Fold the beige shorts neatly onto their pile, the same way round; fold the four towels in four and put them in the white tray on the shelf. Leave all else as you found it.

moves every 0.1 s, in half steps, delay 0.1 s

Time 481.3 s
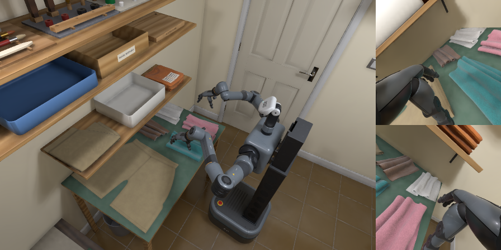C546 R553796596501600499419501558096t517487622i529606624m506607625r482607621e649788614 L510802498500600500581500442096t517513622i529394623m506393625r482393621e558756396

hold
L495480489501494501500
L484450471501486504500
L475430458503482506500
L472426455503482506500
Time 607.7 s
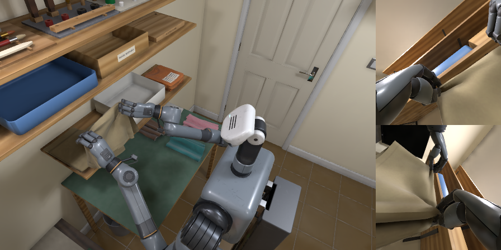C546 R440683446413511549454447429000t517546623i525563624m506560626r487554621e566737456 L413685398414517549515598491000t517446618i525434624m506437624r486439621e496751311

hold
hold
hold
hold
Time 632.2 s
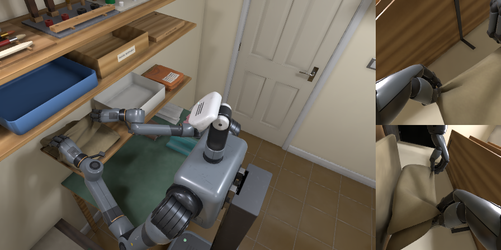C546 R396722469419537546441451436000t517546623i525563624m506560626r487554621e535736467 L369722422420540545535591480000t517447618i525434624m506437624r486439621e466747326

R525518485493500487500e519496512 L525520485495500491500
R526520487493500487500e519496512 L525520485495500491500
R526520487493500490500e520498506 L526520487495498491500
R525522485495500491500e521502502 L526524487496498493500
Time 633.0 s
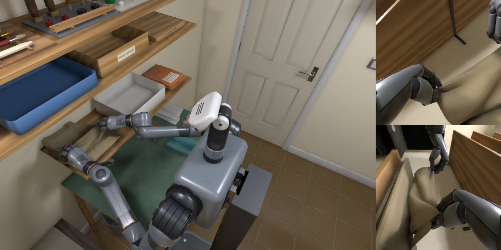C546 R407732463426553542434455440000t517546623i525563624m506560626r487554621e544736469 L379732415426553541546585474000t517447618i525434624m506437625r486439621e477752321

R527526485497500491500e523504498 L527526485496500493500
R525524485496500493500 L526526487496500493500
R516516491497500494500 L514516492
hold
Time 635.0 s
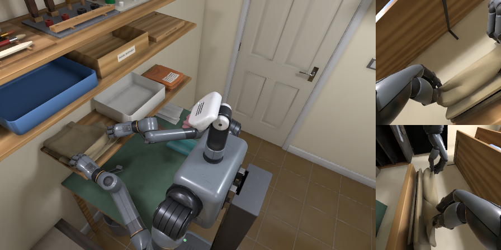C546 R417743458433564537429459443000t517546623i525563624m506560625r487554621e551737470 L389743411431562539553579469000t517447618i525434624m506437624r486439621e484753315

R517516495495500491500 L516518493499500496500
R517514495496498493500 L514516495499500496500
R513510496497498494500 L509510497497500497500
hold
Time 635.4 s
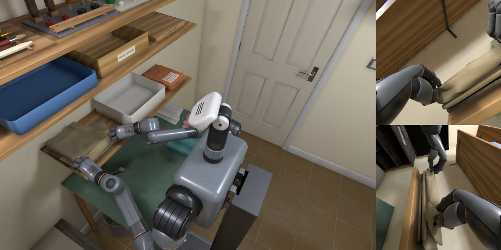C546 R420746457436569535427461444000t517546623i525563624m506560625r487554621e554736471 L392747409433564538556577469000t517447618i525434624m506437624r486439621e487754313

hold
hold
R503498509499502496500 L503498497
R505496514497502494500t503521489i499486495m500492496r500504500 L504496496t503492495i499513496m500506497r500498500
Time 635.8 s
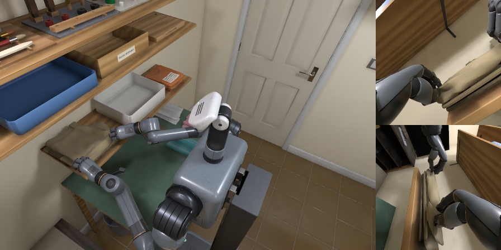C546 R420747457437570535426462444000t517546623i525563624m506560625r487554621e554735472 L392747410433564538556577468000t517447618i525434624m506437624r486439621e487754313

R505496511t501497498i500499499m500503498r499511500 Lt501513503i500502499m500497499r499491500
R503498506500500497500t500478501i501510500m500512499r499515500 Lt500531505i501493500m500490500r499490500
Rt500474501i501512500m500514499r498517500 Lt500534505i501490500m500488500r499490500
Rt500471501i501512500m500514500r499512500 Lt500532503i501489501m500490501r499492500
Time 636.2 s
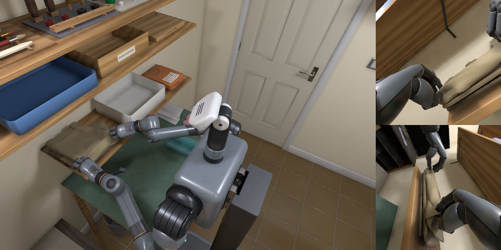C546 R421746459440572534425463445015t517536623i525568624m506567624r486566621e554733474 L392747409433564538556577468016t517464622i525432624m506431624r485431621e487754312

Rt500486500m500507500 Lt500522500i500495500m500496500
Rt500496500i500501500m500502500 Lt500507500i500499500
Lt500497500i500501500
Rm500499500 Lt500493500
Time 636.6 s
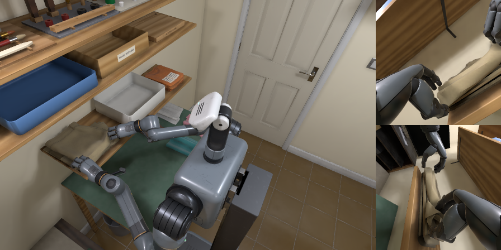C546 R421746459440572534425463445042t517517623i526576624m506576624r485575621e554733474 L392747409433564538556576468047t517488623i526424624m506425624r485425621e487754312

hold
hold
R499500501 L499500501t500497500i500501500m500501500r500505500
Lt500494500i500503500m500502500r501506500
R497502500 Lt500491499i500505499m500503499
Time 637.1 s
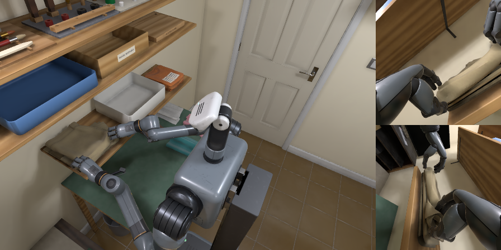C546 R421746459440572534425463445040t517518624i526575624m506575624r485575621e554733474 L392747409433564538556577468040t517482623i526425624m506425624r485425621e487754312

Lr500503500
R500500500 Lt500497500i500503500m500502500r500503500
Lt500501501
R501500501 Lt500503501i500500501m500501501r500502500
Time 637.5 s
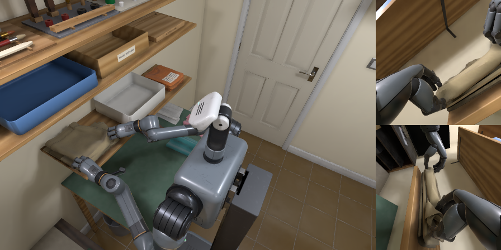C546 R421746459440572534425463445040t517518624i526575624m506575624r485575621e553733474 L392747409433564538556577468029t517474623i526430624m506428624r486432621e487754312

R509500513499500499500 L504498496500500497500t500502500m500502500r500503500
R522500526496500496500 L513498491497500494500i500501500m500502500
R529498533496500493500 L520498489496500493500
R530496532496500493500 L523496489496500493500t500502500i500498500m500498500r500495500
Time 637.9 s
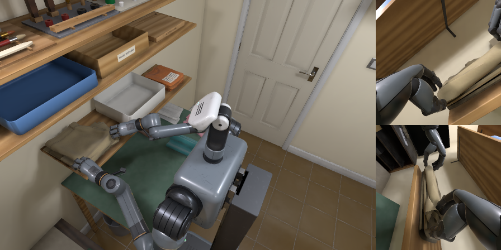C546 R424746463441574533424464446041t517518624i526575624m506575624r485575621e556731476 L394746408435567537558575468030t517477623i526430625m506430624r486435621e487753311

R532496531493504493500i500499500 L526494487496500493500t500505500i500495500m500495500r499490500
R528496524492506494500 L523494487496500493500
R517496512 L514496492
L504500499499500499500
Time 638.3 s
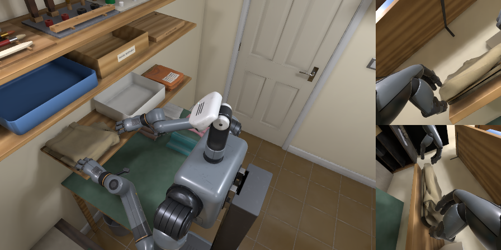C546 R430746468445578531421465449040t517518624i526575625m506575624r485575621e562724480 L399745405439571535562571466038t517481623i526426625m506426624r485426621e488753307

hold
hold
hold
R500500500
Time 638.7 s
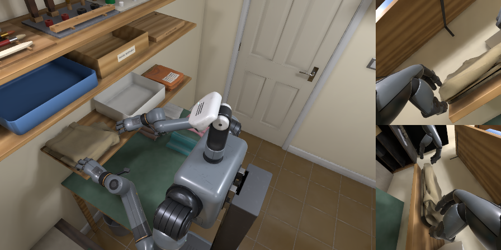C546 R430746468446578531421465449040t517518624i526575624m506575624r485575621e562724480 L399746405439571535562571465040t517481623i526425625m506425624r485425621e488753307

R513492502496504498500 L509492495497500497500
R534478504486514497500 L523482484495500491500
R547470506480520494500 L532476478493500487500
R545468502480520494500 L533474480492500486500
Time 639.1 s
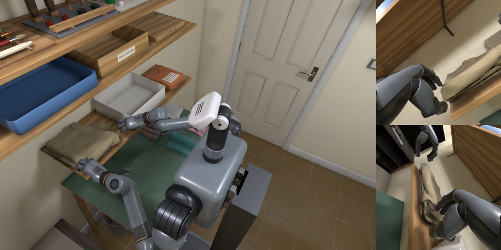C546 R435743469449581529417463457040t517518624i526575624m506575624r485575621e565724480 L402743403442574533565567464040t517481623i526425625m506425624r485425621e488752305

R535470497480522494500 L526474484492500486500
R523472492483526497500 L519476488493498487500
R515472489486528497500 L513476491495496489500
R513472488486528497500 L510476490495496489500
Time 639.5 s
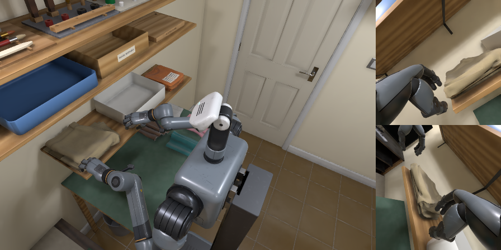C546 R442737468457586526410462477040t517518624i526575624m506575624r485575621e569726478 L407738400449581529571559461040t517481623i526425625m506425624r485425621e486751304

R515472486484528498500 L510474490495496489500
R516472488484528498500 L512474489496494490500
R516472488486526497500 L510474490498494489500
R513474488486526497500 L507476490496496487500e477498519
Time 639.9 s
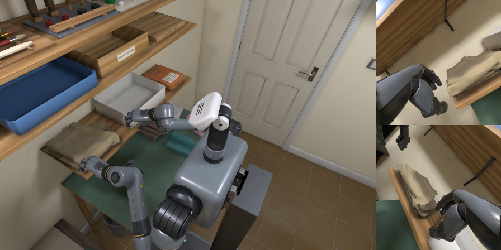C546 R445731466464590524407463501040t517518624i526575624m506575624r485575621e566731474 L410733398455586525577551463040t517481623i526425625m506425624r485425621e483752307

R512474489487528498500 L506476492495496489500
R509474489486528497500 L505476490495494489500
R509474489486526497500 L505476490495494489500
R510476490486526497500 L506476492495496489500
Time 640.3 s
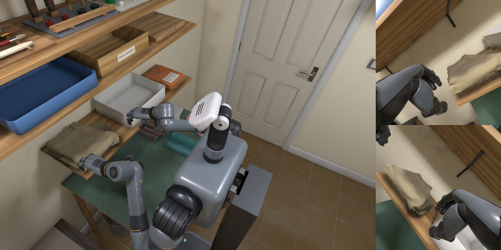C546 R448725463470593521409466523040t517518624i526575624m506575624r485575621e559734472 L411728396462590521583543464040t517481623i526425625m506425624r485425621e478751312

R509476492486528497500 L503476492496496490500
R506476492486528497500 L503476492498496489500
R503478492486526497500 L500476492496496487500
R500478492486526497500 L497476491495496489500
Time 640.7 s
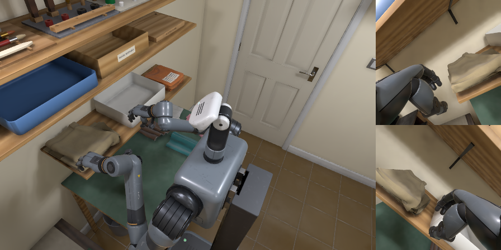C546 R450720461476596516415471545040t517518624i526575624m506575624r485575621e550736471 L412723394469594517587535466040t517481623i526425625m506425624r485425621e474751319

R499478493486528497500 L496478493495496489500
R499478496486528497500 L496478493495494489500
R499484496489520497500 L496482496497496491500
R500492497496510498500
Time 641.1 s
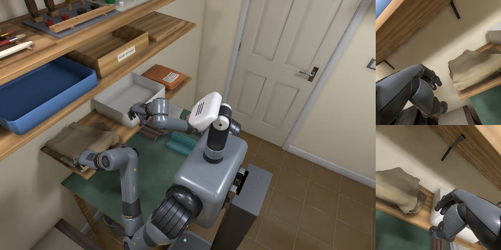C546 R450715459481598511426479563040t517518624i526575624m506575624r485575621e538735469 L412718392477596513591526468040t517481623i526425625m506425624r485425621e468748326

L501498499
hold
hold
hold
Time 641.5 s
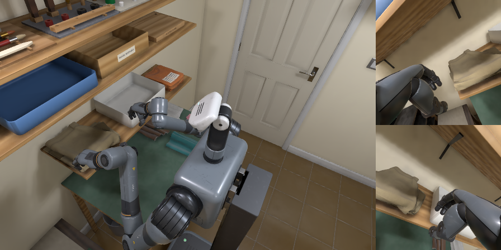C546 R450715459482598510427480565040t517518624i526575624m506575624r485575621e535735468 L412717392477597513591526468040t517481623i526425625m506425624r485425621e467748328

B499500500
B490500500
B477500500
B466500500
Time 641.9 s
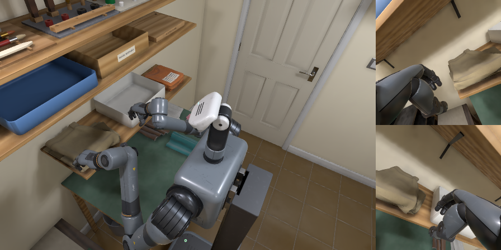C546 R451716459482598510427480565040t517518624i526575624m506575624r485575621e537735468 L413718391478597513591525468040t517481623i526425625m506425624r485425621e468748327

B465500500
B475500500
L499500501 B490500499
B499500495
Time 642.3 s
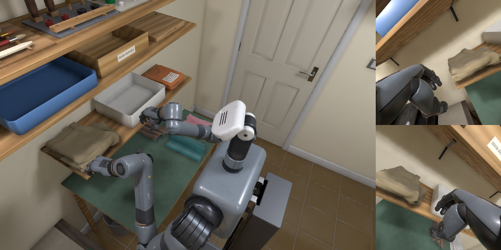C546 R466714450481598511427478565040t517518624i526575624m506575624r485575621e548735461 L428716383476596514591527468040t517481623i526425625m506425624r485425621e480748320

B501500488
B501500480
B500500473
R519492494 B500500466
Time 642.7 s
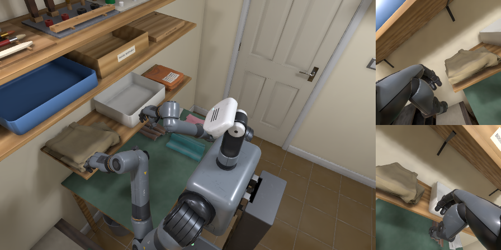C546 R465716457483598511430480568040t517518624i526575624m506575624r485575621e551735462 L424718391479597514590525464040t517481623i526425625m506425624r485425621e479748323

L511494498 B500500460
B500500455
B500500449
R496502504 B500500444
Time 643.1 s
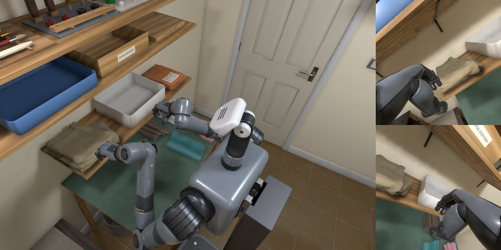C546 R480715466484598513439479576040t517518624i526575624m506575624r485575621e564735461 L431717406480596517585526454040t517481623i526425625m506425624r485425621e476748332

L503498500 B500500438
R509496497 B500500433
L507498499 B500500429
B500500426
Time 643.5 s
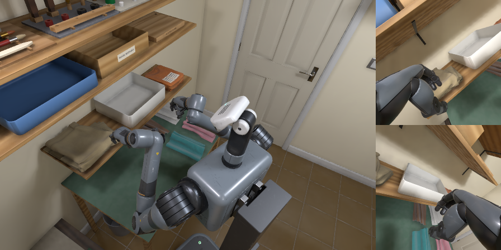C546 R502715478486598516454479586040t517518624i526575624m506575624r485575621e583735458 L443717428483597520575526439040t517481623i526425625m506425624r485425621e473748347

L497502503 B500500422
B500500418
B500500416
B500500415
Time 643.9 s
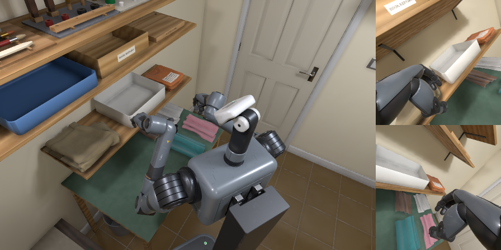C546 R532715488491598519476480595040t517518624i526575624m506575624r485575621e605735449 L462718453489597523558525423040t517481623i526425625m506425624r485425621e473748366

R504500499 B500500414
B500500413
B500500413
B500500415
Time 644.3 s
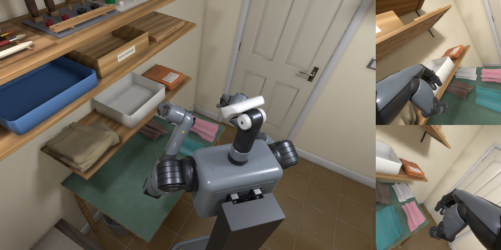C546 R567715490496598520500480598040t517518624i526575624m506575624r485575621e627735434 L491718474495597526537526411040t517481623i526425625m506425624r485425621e478748387

B500500416
B500500418
B500500420
B500500423
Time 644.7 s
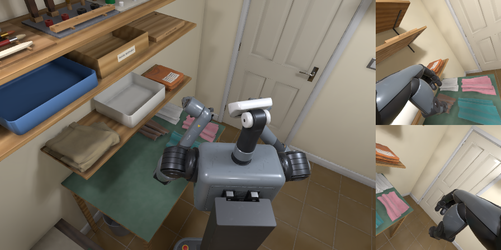C546 R599715483501598521524480595040t517518624i526575624m506575624r485575621e645735414 L522718486501597526514526404040t517481623i526425625m506425624r485425621e488748405

B500500427
B500500431
B500500435
B500500441
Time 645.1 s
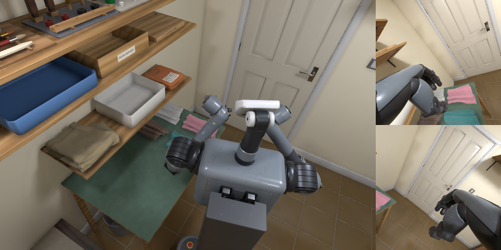C546 R625715471505598520544480587040t517518624i526575624m506575624r485575621e655735393 L550718490507597525493526404040t517481623i526425625m506425624r485425621e501748419

R497498500 B500500446
L497500500 B500500452
B500500458
B500500465
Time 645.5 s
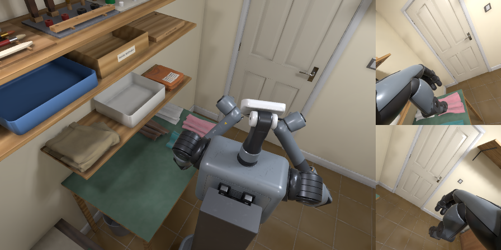C546 R642715458508598519557479579040t517518624i526575624m506575624r485575621e660735376 L571718490511597524478526406040t517481623i526425625m506425624r485425621e512748427

R499500501 B500500471
L497500500 B500500478
B500500484
R496500501 L497500500 B500500492
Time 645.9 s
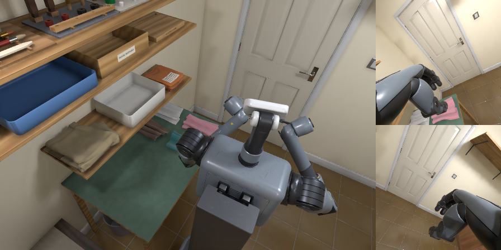C546 R650715451510598519564480574040t517518624i526575624m506575624r485575621e661735367 L582718488512597523470526408040t517481623i526425625m506425624r485425621e518748431

B501500497
R499500501 B506500500
B514500501
B523500501
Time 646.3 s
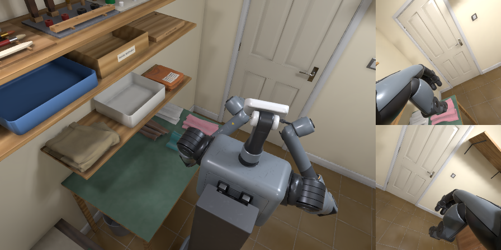C546 R651715451510598519564479574040t517518624i526575624m506575624r485575621e662735366 L583717488513596523469526408040t517481623i526425625m506425624r485425621e520748432

B531500501
B538500500
B544500500
B550500500
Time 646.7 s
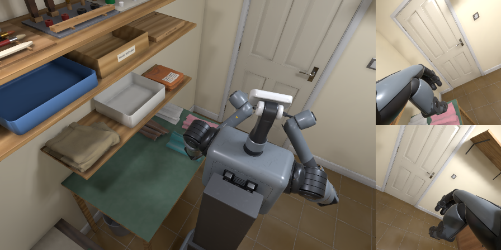C546 R658715464510598518564479574040t517518624i526575624m506575624r485575621e668735377 L590718502513597523469526408040t517481623i526425625m506425624r485425621e526748443

B556500500
B560500500
B564500500
B567500500
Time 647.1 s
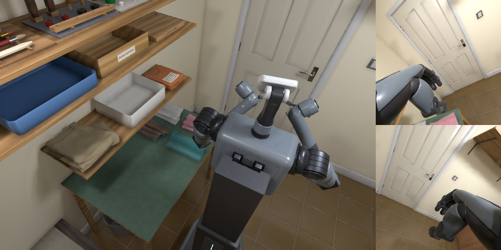C546 R670715486510598519564479574040t517518624i526575624m506575624r485575621e679735398 L602717523513596523469526408040t517481623i526425625m506425624r485425621e537748464

B569500500
B570500500
B569500501
B569500501
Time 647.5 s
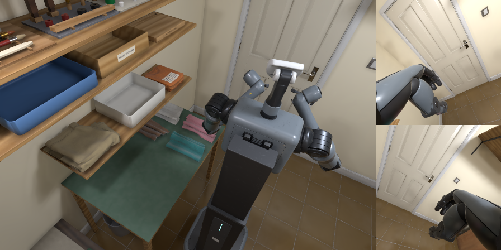C546 R684715512510598518564479574040t517518624i526575624m506575624r485575621e693735424 L616718550513597523469526408040t517481623i526425625m506425624r485425621e551748490

B566500500
B564500500
B560500500
B555500500
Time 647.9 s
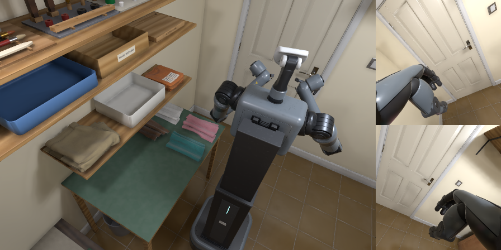C546 R698715538510598518564480574040t517518624i526575624m506575624r485575621e706735449 L630718575513597523469526408040t517481623i526425625m506425624r485425621e565748515

B549500500
B543500500
B536500500
B529500500
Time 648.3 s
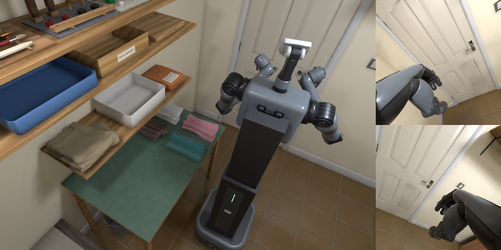C546 R708715556510598518564480574040t517518624i526575624m506575624r485575621e717735468 L639718593513597523469525408040t517481623i526425625m506425624r485425621e575748534

B521500500
B513500500
hold
B501500503
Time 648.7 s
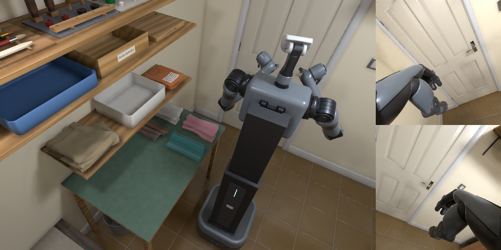C546 R711716563510598518564480574040t517518624i526575624m506575624r485575621e721735477 L643718600513597522469525408040t517481623i526425625m506425624r485425621e579748543

B500500509
B500500518
B500500525
L497502506 B500500532
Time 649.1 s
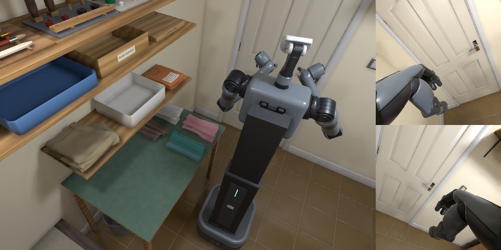C546 R708715565509598519562479576040t517518624i526575624m506575624r485575621e721735480 L639717600512596523473526407040t517481623i526425625m506425624r485425621e578748542

R497500503 B500500537
B500500543
B500500549
B500500555
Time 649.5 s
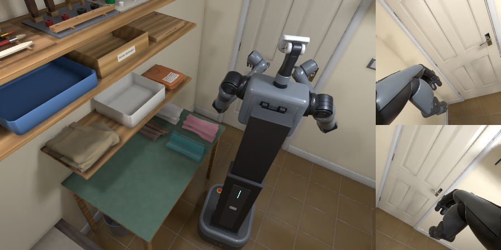C546 R696715576507598520552480583040t517518624i526575624m506575624r485575621e719735491 L623718602509597524484526405040t517481623i526425625m506425624r485425621e570748538

R499500501 B500500560
L499500501 B500500564
B500500569
R497498500500498500500 B500500573
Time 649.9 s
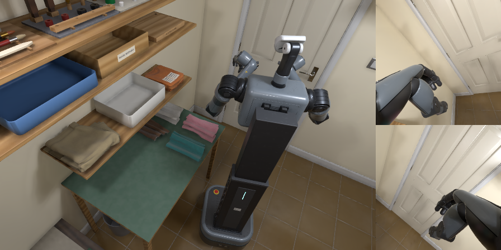C546 R675715588503598521537480591040t517518624i526575624m506575624r485575621e713735509 L598718601505597526501526403040t517481623i526425625m506425624r485425621e558748528

L497498497500498500500 B500500577
B500500580
L500500500 B500500582
B500500584
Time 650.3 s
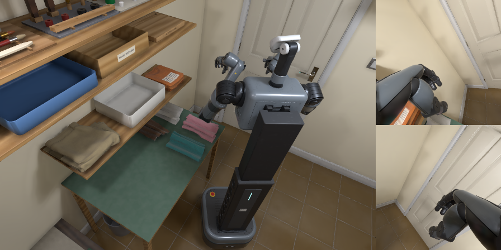C546 R645715599498598521514480597040t517518624i526575624m506575624r485575621e702735530 L568717593498597526524526406040t517481623i526425625m506425624r485425621e546748514

B500500586
B500500586
B500500586
B500500587
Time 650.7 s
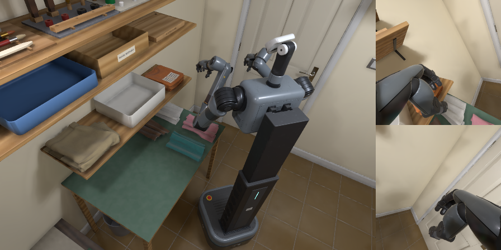C546 R611715602493598520489480597040t517518624i526575624m506575624r485575621e684735549 L538718577492597525547525415040t517481623i526425625m506425624r485425621e537748495

B500500585
B500500584
B500500581
B500500579
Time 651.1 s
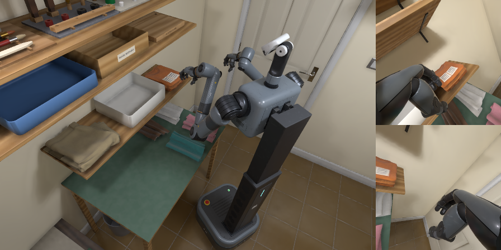C546 R578715596489598517465480591040t517518624i526575624m506575624r485575621e661735563 L513718554486597522567525430040t517481623i526425625m506425624r485425621e533748474

B500500575
B500500572
B500500567
B500500562
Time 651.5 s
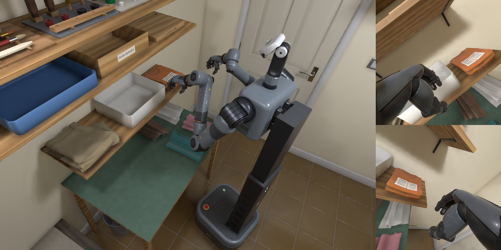C546 R551715584485598515446480582040t517518624i526575624m506575624r485575621e638735571 L496718529482597518580526446040t517481623i526425625m506425624r485425621e533748455

R503500500 B500500557
B500500552
B500500546
R501500501 L501500501 B500500540
